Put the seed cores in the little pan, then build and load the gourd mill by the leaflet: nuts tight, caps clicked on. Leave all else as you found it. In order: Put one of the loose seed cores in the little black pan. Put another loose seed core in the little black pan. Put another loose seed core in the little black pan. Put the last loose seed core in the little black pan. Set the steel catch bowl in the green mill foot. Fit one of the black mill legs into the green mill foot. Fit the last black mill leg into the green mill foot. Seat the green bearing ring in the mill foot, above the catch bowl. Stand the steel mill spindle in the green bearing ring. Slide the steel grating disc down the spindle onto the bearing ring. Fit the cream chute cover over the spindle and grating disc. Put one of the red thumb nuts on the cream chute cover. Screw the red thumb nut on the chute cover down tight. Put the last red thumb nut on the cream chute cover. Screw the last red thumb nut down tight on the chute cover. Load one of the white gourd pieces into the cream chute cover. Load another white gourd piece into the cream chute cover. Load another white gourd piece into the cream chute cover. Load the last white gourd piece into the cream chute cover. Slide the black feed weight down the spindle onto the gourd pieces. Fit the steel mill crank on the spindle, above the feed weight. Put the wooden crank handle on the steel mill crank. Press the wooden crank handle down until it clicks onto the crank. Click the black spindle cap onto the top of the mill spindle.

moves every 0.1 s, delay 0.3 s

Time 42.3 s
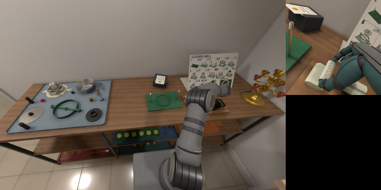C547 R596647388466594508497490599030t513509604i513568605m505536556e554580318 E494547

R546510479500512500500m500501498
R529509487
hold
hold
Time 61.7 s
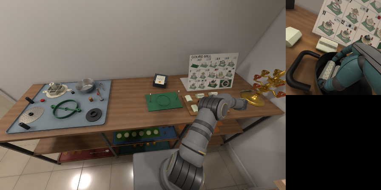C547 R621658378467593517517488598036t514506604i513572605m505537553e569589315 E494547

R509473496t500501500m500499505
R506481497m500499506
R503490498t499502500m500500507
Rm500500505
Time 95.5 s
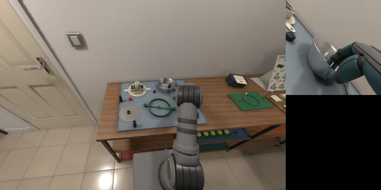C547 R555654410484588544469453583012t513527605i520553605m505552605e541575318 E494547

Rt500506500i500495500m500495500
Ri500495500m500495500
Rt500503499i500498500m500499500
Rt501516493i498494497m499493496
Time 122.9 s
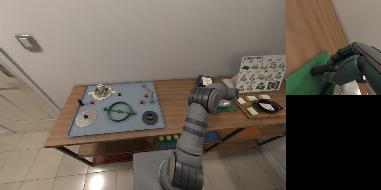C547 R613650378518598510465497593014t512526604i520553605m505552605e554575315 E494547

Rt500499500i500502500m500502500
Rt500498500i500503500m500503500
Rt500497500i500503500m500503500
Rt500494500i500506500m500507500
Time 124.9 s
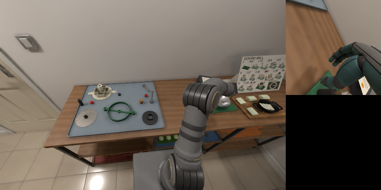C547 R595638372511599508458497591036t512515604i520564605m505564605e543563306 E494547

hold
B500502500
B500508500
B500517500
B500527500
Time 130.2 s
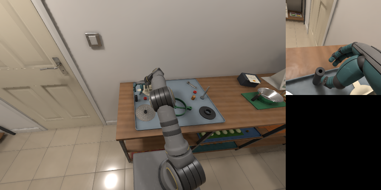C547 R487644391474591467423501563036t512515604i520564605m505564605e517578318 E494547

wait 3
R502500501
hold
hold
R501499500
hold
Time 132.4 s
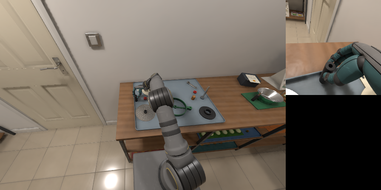C547 R485652389474591467422501563017t513525604i520556605m505554605e516579318 E494547

R502486498
R505474494t501510497
R514467480500502500500
R524469465500504500500
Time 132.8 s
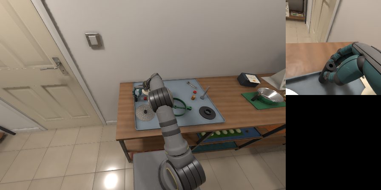C547 R485652389474591467422501563015t513527604i519555605m505554605e516579318 E494547

R532472454500506500500e509455457
R534474450500507500500
R531478454499506500500
R527482461499505500500
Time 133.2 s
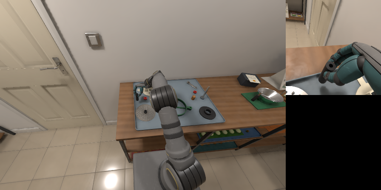C547 R489643383473591468424500565015t513527604i519555605m505554605e517571312 E494547

R517489475
R509494488
hold
hold
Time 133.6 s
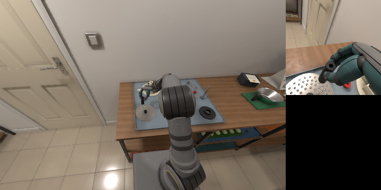C547 R499635368471591471429500570015t513527604i519555605m505554605e522557297 E494547

hold
R501500493
R502500486
R503500480
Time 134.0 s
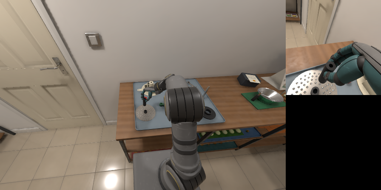C547 R501633364471591470430500571015t513527604i519555605m505554605e524555294 E494547

R503499480
R502499486
hold
hold
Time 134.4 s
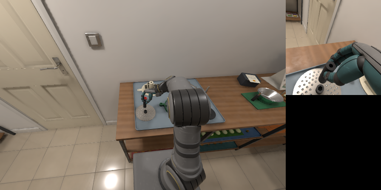C547 R502633360471591470430500571015t513527604i519555605m505554605e525554291 E494547

hold
hold
B500497500
B500493500
B500487500
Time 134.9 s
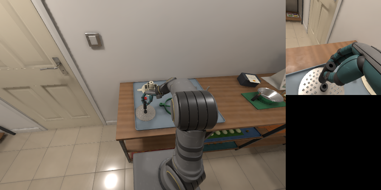C547 R502633357471591470430501571015t513527604i519555605m505554605e527552288 E494547

B500480500
B500474500
B500469500
B500464500
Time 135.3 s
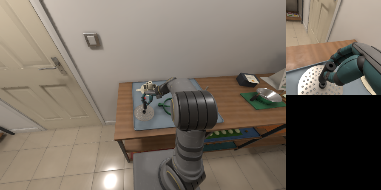C547 R502633357471591470430501571015t513527604i519555605m505554605e526552288 E494547

B500459500
B500454500
B499449500
B499445500
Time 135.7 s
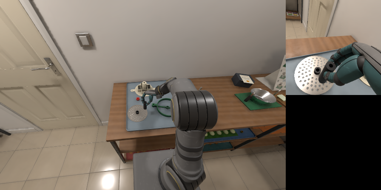C547 R502633357471591470430501571015t513527604i519555605m505554605e525552287 E494547

B500441500
B500437500
B500434500
B500431500
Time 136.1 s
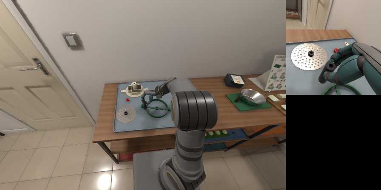C547 R502633357471591470430501571015t513527604i519555605m505554605e524552287 E494547

B500429500
Rt500510497i500495499m499494497 B499427499
B499425499
B499423500
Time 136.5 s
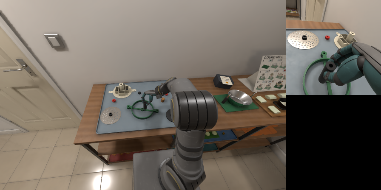C547 R502633357471591470430501571015t513527604i519555605m505554605e523552287 E494547

B500423500
B500423500
B500423500
B500423500
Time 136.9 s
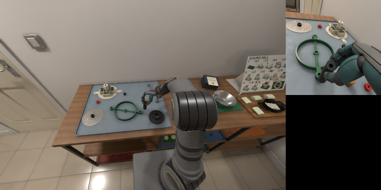C547 R502633357471591470430501571014t512527603i520555605m505553604e523552287 E494547

B500424500
B499425500
B499427500
B500430500
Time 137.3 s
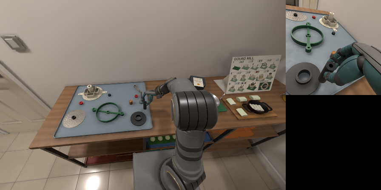C547 R502633357471591470430501571014t512527604i520555605m505553604e523552287 E494547

B500433500
B500435500
B500439500
B500443500
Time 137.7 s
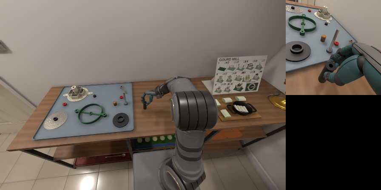C547 R502633357471591470430501571014t512527604i520555605m505553604e523552287 E494547

B499447500
Rt502511497m500495499 B499451500
B500456500
B500461500
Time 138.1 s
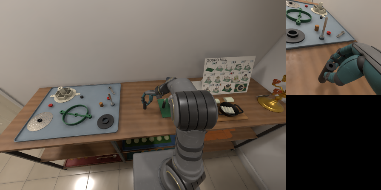C547 R502633357471591470430501571014t512527604i520555605m504553604e524552287 E494547

B500467500
B500472500
B500478500
B500483500
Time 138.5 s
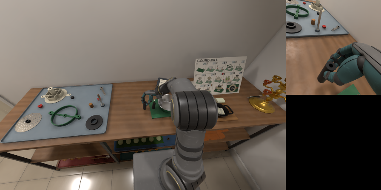C547 R502633357471591470430501571014t513527604i520555605m505553605e525552287 E494547

B500489500
hold
hold
Ri499494499
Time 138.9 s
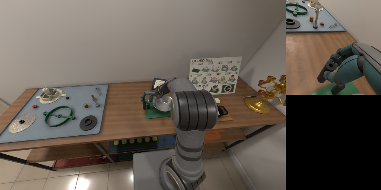C547 R502633357471591470430501571014t513527604i520555605m505553605e526552288 E494547

hold
hold
R511492503501503500500
R522484506501505500500
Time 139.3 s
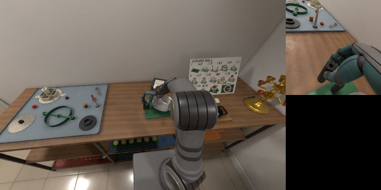C547 R502633357471591470430501571014t513527604i520555605m505553605e527552288 E494547

R535475510502509500500
R543471512502511500500
R549471514503512499500
R553476515503513499500
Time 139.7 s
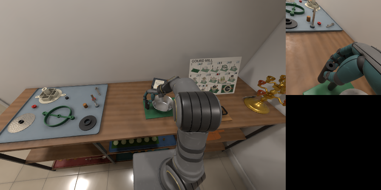C547 R506630358470591472432500573014t513527604i520555605m505553605e528552287 E494547

R556484516503514499500
R558493516503514499500
R558499516503514499500
R558502517503515499500
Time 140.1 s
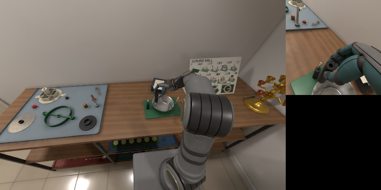C547 R523621363467592480444498583014t513527604i520555605m505553605e532551284 E494547

R558504517503515499500t501510497i499493498m501494498
R557506516503515499500e504511525
R551507514503513498500
R541507511502510498500
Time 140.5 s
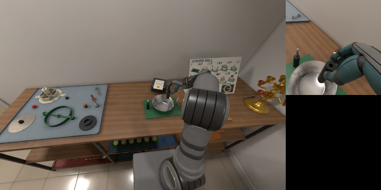C547 R543620369465593489459495591014t513527604i520555605m505553605e534552289 E494547

R526505507501507499500
hold
R503500502
hold
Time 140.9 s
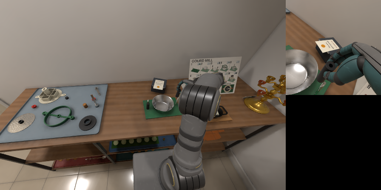C547 R560622374465594497472493596014t513527604i520555605m506553605e535556297 E494547

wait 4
R500500500
hold
hold
R500501500501500498500
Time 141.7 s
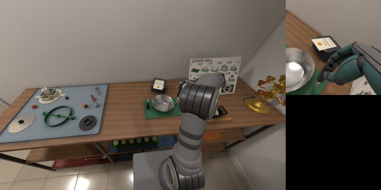C547 R561623375465594498475493596014t513527604i520555605m506553605e536557298 E494547

R500502500501500496500
R500504500
R500506500
R500509500
R500511500
R500512501
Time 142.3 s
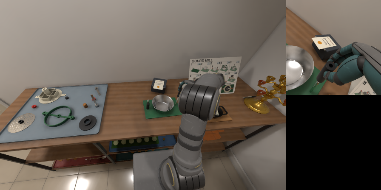C547 R562624375468595499474493596014t513527604i520555605m506553605e536556297 E494547

R500513501
hold
R500505500
hold
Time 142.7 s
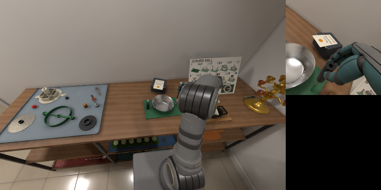C547 R561628375468595499474493596014t513527604i520555605m506553605e536557298 E494547

hold
hold
hold
hold
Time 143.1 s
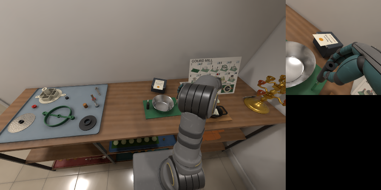C547 R561629375469595499474493596014t513527604i520555605m506553605e536557299 E494547

R501510500
R501521501
R501532501
R501535501
R500536500499500501500
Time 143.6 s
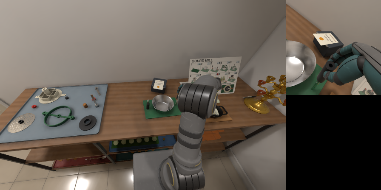C547 R561630375469595499474493596014t513527604i520555605m506553605e536558300 E494547

R500533500
R500527500
R500520500
R501512500
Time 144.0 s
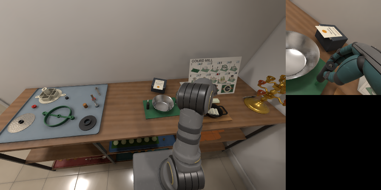C547 R562642375468595498474493596014t513527604i520555605m506553605e537561305 E494547

hold
hold
R500501500
hold
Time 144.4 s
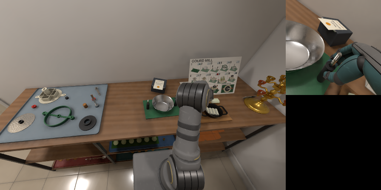C547 R562650375468595498474494596014t513527604i520555605m506553605e538564308 E494547

Rt501508498i499495499m499496498
R500500500t500503499i500498499m500499499
R500499501t500499500i500501500m500501500
Rt500499500i500501500m500502500
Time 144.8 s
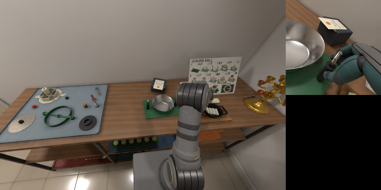C547 R562650375468595498474493596014t513527604i520555605m506553605e538564309 E494547

Rt500498500i500502500m500502500
R500500500t500498500i500502500m500503500
Rt500494500i500506500m500506500
Rt500493500i500505500m500506500
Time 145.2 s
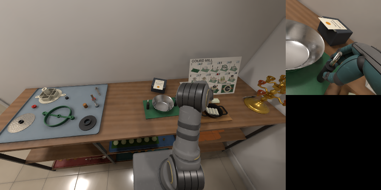C547 R562650375468595498474494596017t513525604i521556605m506554605e538564309 E494547

hold
Ri499501500
R501496500
R504487501e497498498
